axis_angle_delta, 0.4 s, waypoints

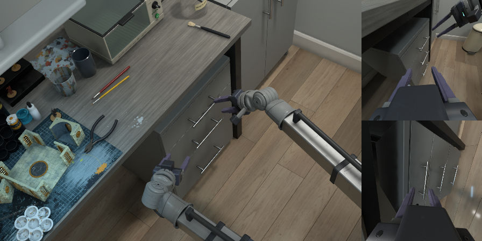R 812 298 112, 52 52 -68, -48 -48 -73, 36. L 610 471 137, 77 -28 -57, -34 -94 0, 52. Camera -120 398 1356, 58 3 -81, -11 -99 -12

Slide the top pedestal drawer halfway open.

right position: 0.0 0.0 -3.8; rotation: 0.70 -0.71 -0.03 1.1
left position: 0.0 0.0 -3.8; rotation: -0.39 -0.92 0.02 0.9
